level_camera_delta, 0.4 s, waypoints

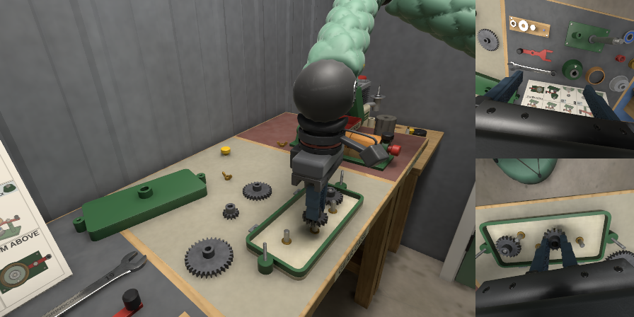R 119 305 390, 0 100 0, -58 0 -82, 20. L -270 91 142, 0 100 0, -71 0 -70, 110. Camera 366, -3 45 89, 100 7 0

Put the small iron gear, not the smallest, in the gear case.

R500520500500500500480 L500500500
